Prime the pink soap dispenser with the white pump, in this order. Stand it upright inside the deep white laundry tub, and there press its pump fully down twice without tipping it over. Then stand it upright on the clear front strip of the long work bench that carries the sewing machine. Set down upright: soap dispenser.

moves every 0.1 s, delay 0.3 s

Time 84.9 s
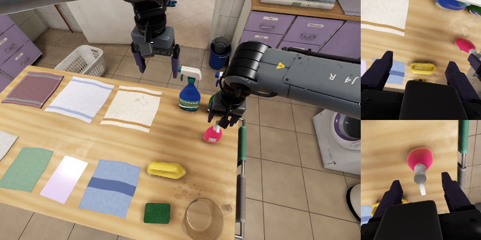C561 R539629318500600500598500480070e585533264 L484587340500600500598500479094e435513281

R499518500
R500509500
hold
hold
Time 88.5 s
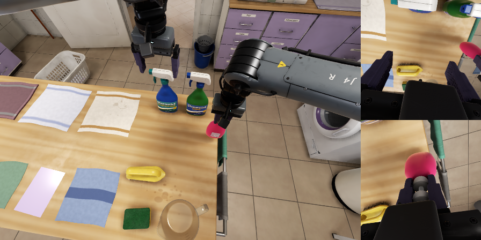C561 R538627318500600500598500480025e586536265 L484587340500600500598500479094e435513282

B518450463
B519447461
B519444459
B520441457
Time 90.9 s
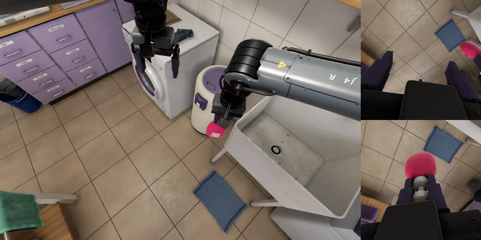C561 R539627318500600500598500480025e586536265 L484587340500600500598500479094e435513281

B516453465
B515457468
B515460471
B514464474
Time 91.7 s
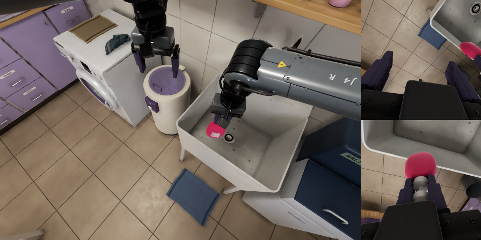C561 R539627318500600500598500480025e586536265 L484587340500600500598500479094e435513281

B505485489
B504489492
B503494495
hold
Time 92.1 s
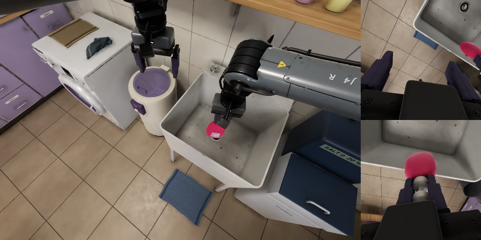C561 R539627318500600500598500480025e586536265 L484587340500600500598500479094e435513281

hold
hold
hold
hold
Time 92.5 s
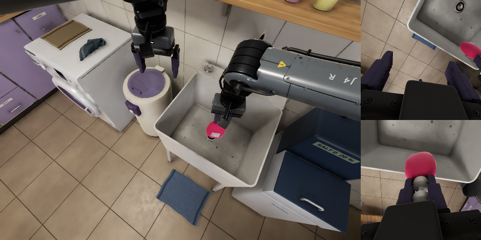C561 R539627318500600500598500480025e586536265 L484587340500600500598500479094e435513281

hold
R501500501
R509508504
R518517508
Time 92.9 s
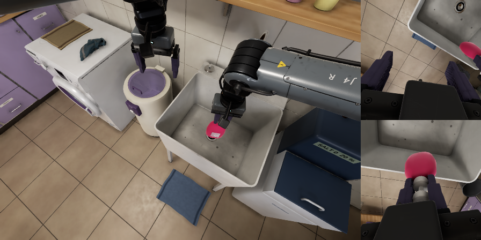C561 R539627318500600500598500480025e586536265 L484587340500600500598500479094e435513281

R527527511
R531535513
R529542513
R525546511e508534506
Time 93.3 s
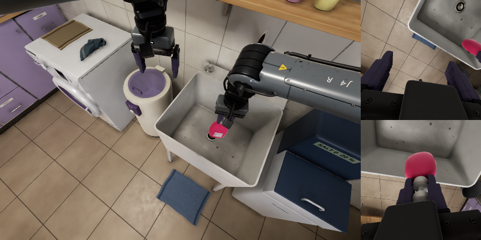C561 R544633320500600500598500480025e588539266 L484587340500600500598500479094e435513281

R517549508e505540507
R510552504e503543506
R504553502e497538506
R501553500e492532506
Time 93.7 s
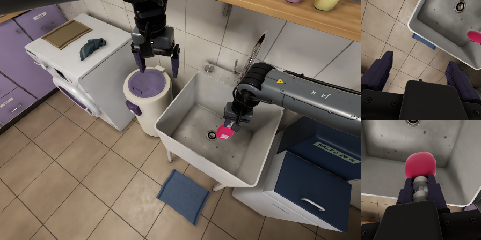C561 R556653326500600500598500480025e592551268 L484587340500600500598500479094e435513281

R499553500e489534505
R499553500e488539504
R499553500e486542502
R499554500e482542501
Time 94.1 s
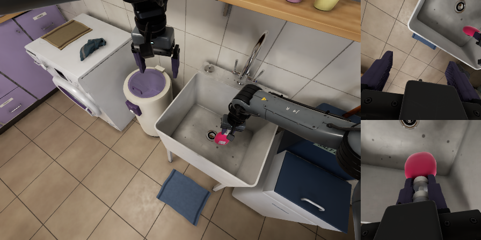C561 R558677326500600500598500480025e591568271 L484587340500600500598500479094e435513281

R499553500e478538499
R500551500e474537498
R500542501e474534496
R499532501e477531494
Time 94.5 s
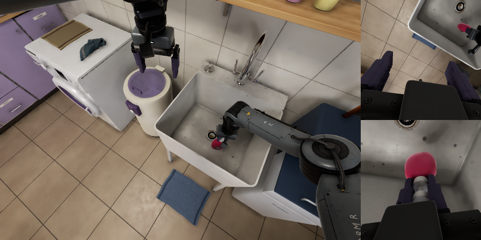C561 R558702326500600500598500480025e584587271 L484587340500600500598500479094e435513281

R499522501e481523495
R500515500e485515496
R501507500e492507498
Re499501501
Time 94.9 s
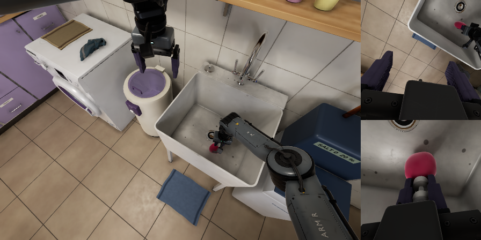C561 R558721326500600500598500480025e570605269 L484587340500600500598500479094e435513281

R501499501
R500499501
hold
hold
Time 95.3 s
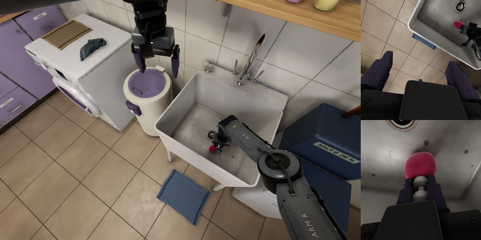C561 R558723326500600500598500480025e568607268 L484587340500600500598500479094e435513282

hold
hold
Re499506497
hold
Re497509496
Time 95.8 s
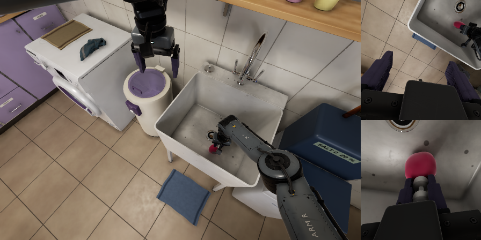C561 R558723326500600500598500480025e568607268 L484587340500600500598500479094e435513281

hold
Re498508496
hold
Re499506497
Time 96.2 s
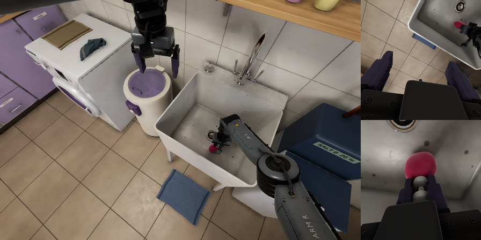C561 R558723326500600500598500480025e567610267 L484587340500600500598500479094e435513281

hold
Re502506496
hold
Re505507496
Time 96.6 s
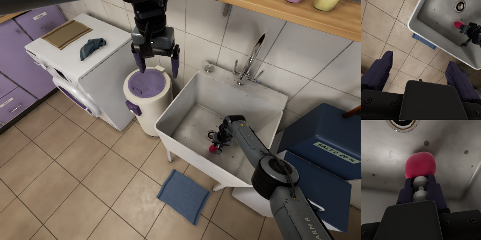C561 R558723326500600500598500480025e566613265 L484587340500600500598500479094e435513281

Re507508494
Re507509493
Re507509493
Re506511492
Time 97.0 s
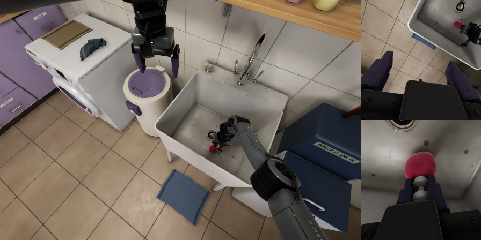C561 R558723326501600500598499480025e567615264 L484587340500600500598500479094e435513281

Re506512490
Re504512490
Re503513489
R499500501e502514488
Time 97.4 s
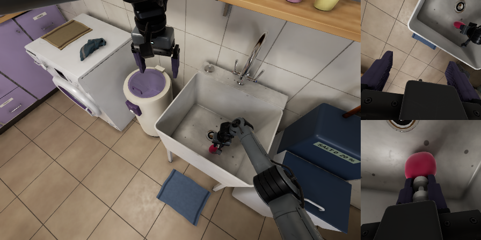C561 R558723326500600500598499480025e570619260 L484587340500600500598500479094e435513281

Re500514488
Re498514487
Re497515486
Re495515486
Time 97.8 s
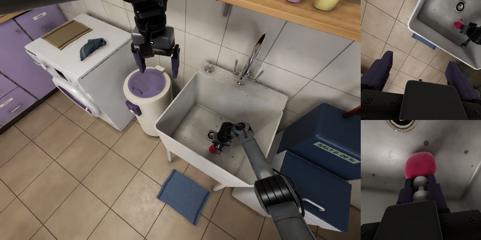C561 R558723326500600500598500480025e571626254 L484587340500600500598500479094e435513281

Re493514486
Re492512487
Re492511489
R500502500
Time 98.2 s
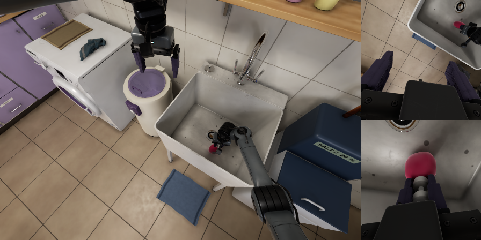C561 R558723326500600500598500480025e570631250 L484587340500600500598500479094e435513281

R500504500
R501504501
R500504501
R500504501
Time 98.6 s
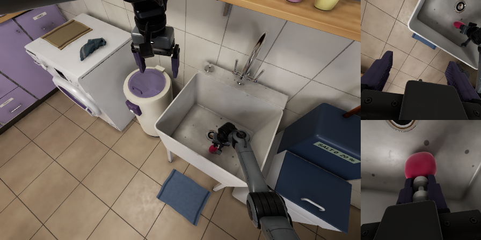C561 R558724326500600500598500480025e567635246 L484587340500600500598500479094e435513281

R500499500
hold
hold
hold
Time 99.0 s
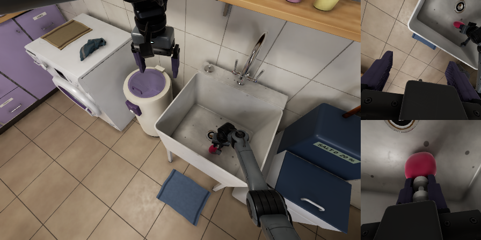C561 R558725326500600499598499480025e566634247 L484587340500600500598500479094e435513281

hold
hold
R499500501500500500517
hold
hold
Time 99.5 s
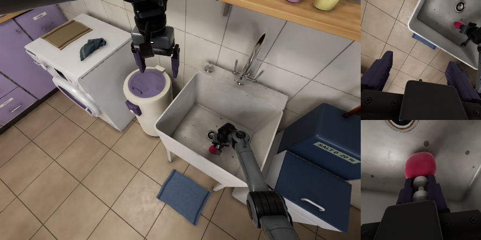C561 R558725326500600500598500480025e567635246 L484587340500600500598500479094e435513281

hold
hold
hold
R500497499
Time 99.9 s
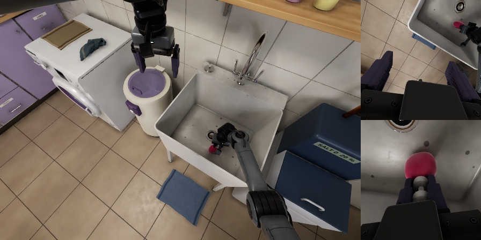C561 R558725326501600500598499480031e566634247 L484587340500600500598500479094e435513281

R500486499
R500476500
R500471500
R500473500500500500460
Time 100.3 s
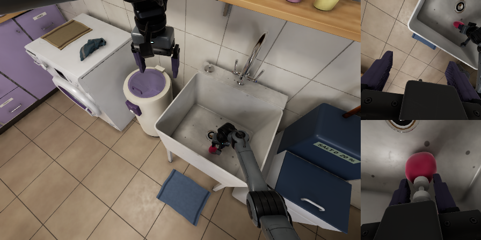C561 R558724326500600500598500480042e566635246 L484587340500600500598500479094e435513281

R500483500500500500460
R500493500500500500460
hold
R500500500500500500460
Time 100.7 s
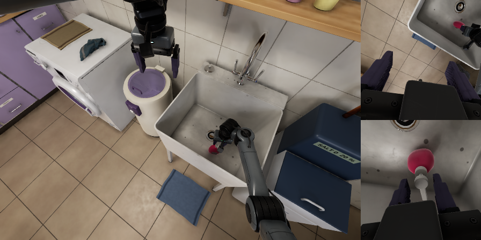C561 R558712326500600500598500480042e566638243 L484587340500600500598500479094e435513281

hold
hold
hold
hold
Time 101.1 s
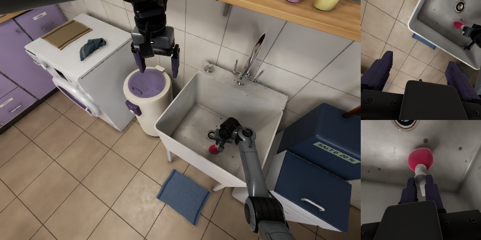C561 R558711326500600500598500480011e565638242 L484587340500600500598500479094e435513281

R501508500
R501516500499500501500
R501515500
R500513500500500500500
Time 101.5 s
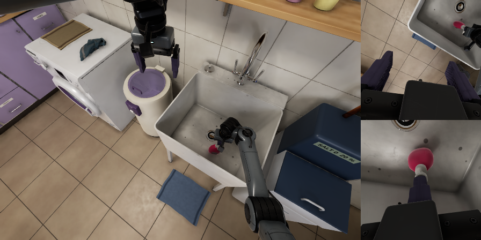C561 R558711326500600500598500480000e565638242 L484587340500600500598500479094e435513281

R499514497
R499514496
R500515496
R500516496
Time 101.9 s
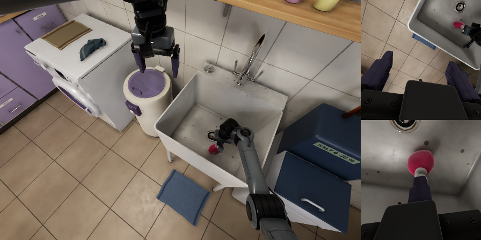C561 R558715327500600500598500480000e566636244 L484587340500600501598500479094e435513281

hold
hold
hold
R498517493
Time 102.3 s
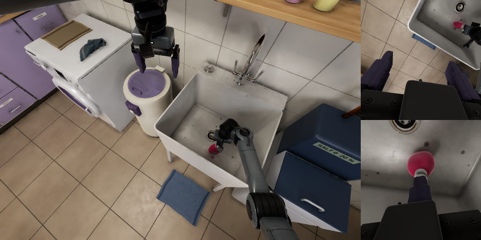C561 R558716328500600500598500480000e566636245 L484587340500600501598500479094e435513281

hold
R499518493
R498518492
hold
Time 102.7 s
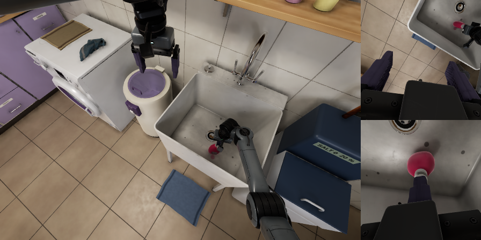C561 R558716328500600500598500480000e566635245 L484587340500600501598500479094e435513281

hold
R498519491
R498520492
hold
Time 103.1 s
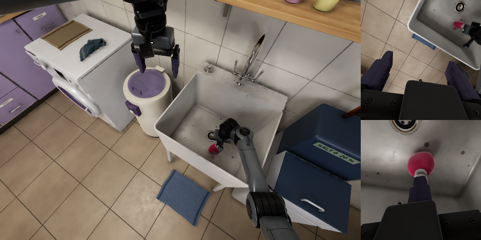C561 R558716328500600500598500480000e566635246 L484587340500600501598500479094e435513281

hold
hold
R498509490
R498499490
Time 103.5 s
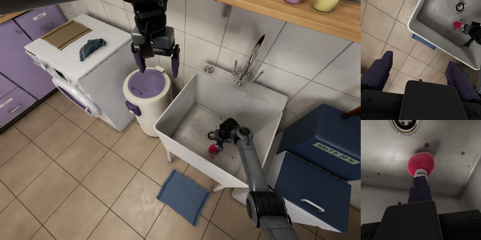C561 R558716329500600500598500480000e566635246 L484587340500600501598500479094e435513281

R499491494
R500490497
R500494499
R500497500
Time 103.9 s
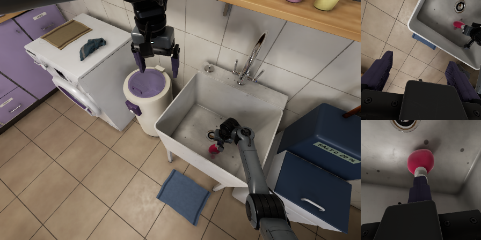C561 R558713327500600499598500480000e566636244 L484587340500600500598500479094e435513281

R500506500
R500513500
R500514500
R500514499
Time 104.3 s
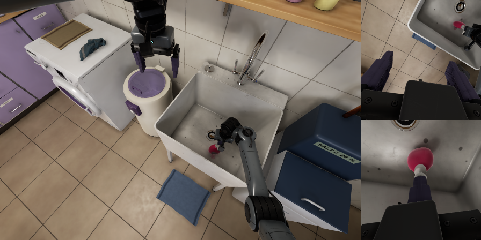C561 R558712326500600500598500480000e565638243 L484587340500600500598500479094e435513281

R499514497
R499515497
R499518496
R499520496
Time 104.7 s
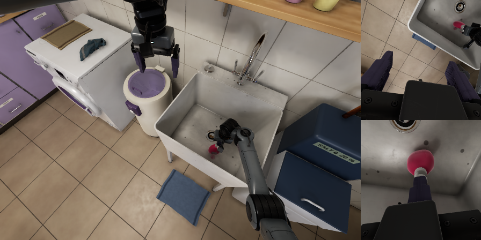C561 R558715327500600500598500480000e566637244 L484587340500600501598500479094e435513281

R499520494
hold
hold
hold
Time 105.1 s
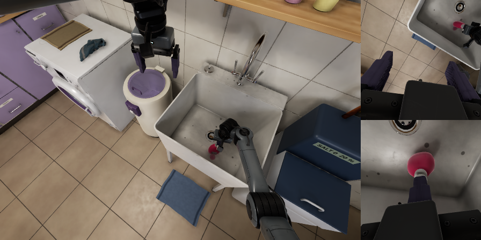C561 R558716329500600500598500480000e566635245 L484587340500600501598500479094e435513281

R497522490
R497523490
hold
R498523489
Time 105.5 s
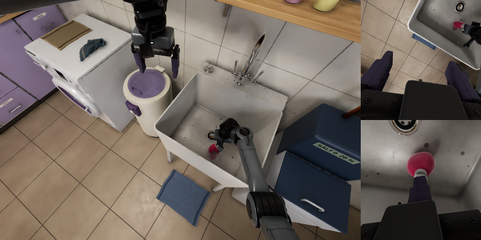C561 R558716329500600500598500480000e566635246 L484587340500600501598500479094e435513281

hold
hold
R497511489
R498499489
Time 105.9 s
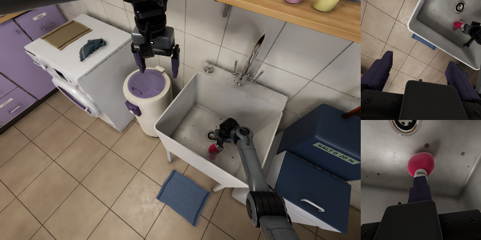C561 R558716329500600500598500480000e566635246 L484587340500600501598500479094e435513281

R498491494
R499490497501500500540
R500491498500500500540
R500492500500500500540
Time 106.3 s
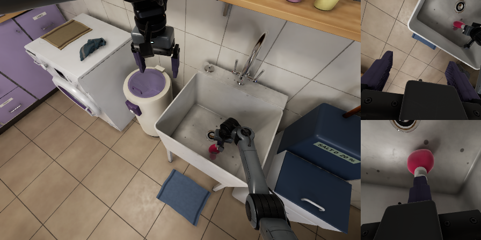C561 R558713327500600499598500480000e566636244 L484587340500600500598500479094e435513281

R500496501500500500540
R500499500500500500540
R500500499500500500532
hold
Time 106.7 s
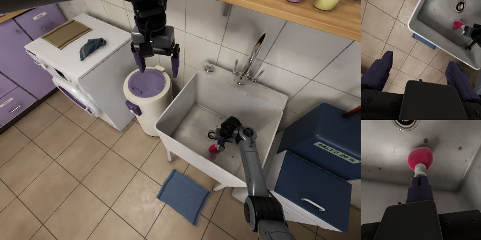C561 R558710326500600500598500480009e565638243 L484587340500600500598500479094e435513281

hold
hold
R499511501
R499521501
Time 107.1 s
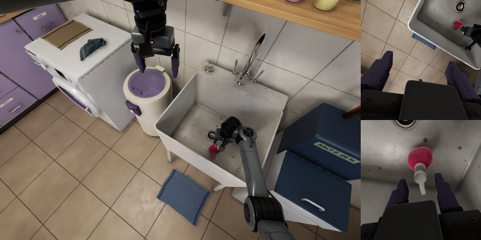C561 R558710326500600499598500480048e565638242 L484587340500600500598500479094e435513281

R500526501501500499500
R500526501
R500522500
R500516501
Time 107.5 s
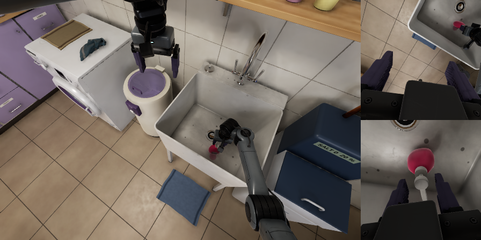C561 R558716327500600499598500480048e566637244 L484587340500600500598500479094e435513281

R500508501
hold
hold
R500501499500500500470
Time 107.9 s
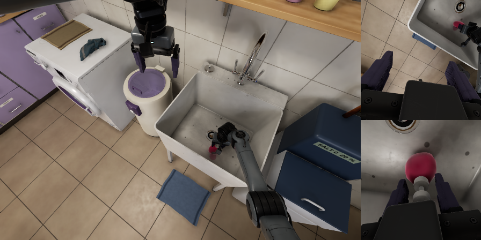C561 R558724327500600500598500480048e566635246 L484587340500600500598500479094e435513281

hold
R500500500
hold
hold
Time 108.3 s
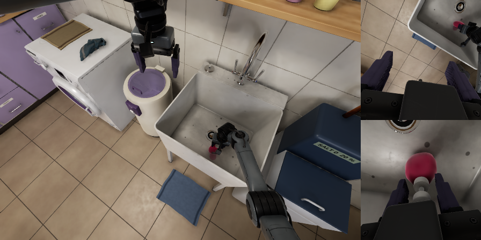C561 R558725327500600500598500480048e566635246 L484587340500600500598500479094e435513281

hold
hold
hold
Re504495505
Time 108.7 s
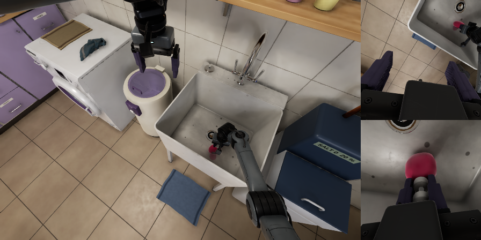C561 R558724327500600500598500480025e566635246 L484587340500600500598500479094e435513281

R499500500500500500490e507490510
Re507488512
Re506487513
Re505486514
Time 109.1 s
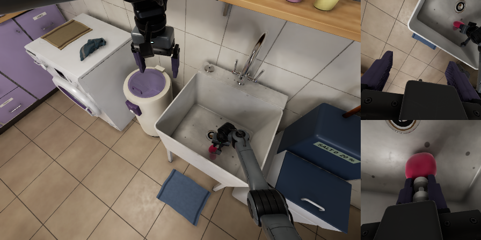C561 R558725327500600500598500480025e567634247 L484587340500600500598500479094e435513281

Re503485514
Re501485513
Re499486512
Re497486512
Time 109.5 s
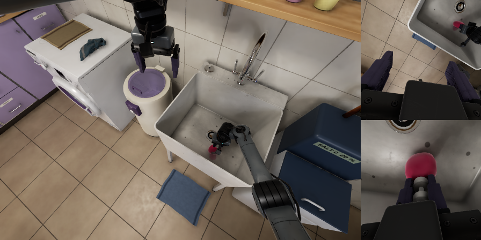C561 R558724327500600500598500480025e569628253 L484587340500600500598500479094e435513281

Re494486512
R500500500e492487511
Re491489510
Re490490509
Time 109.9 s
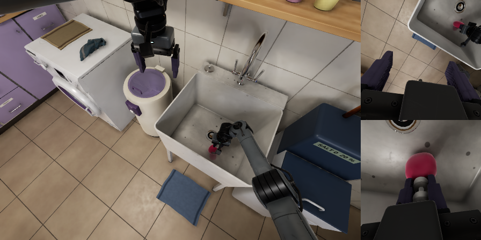C561 R558725327500600500598500480025e569622259 L484587340500600500598500479094e435513281

Re488491508
Re486492506
Re485494505
Re483495505
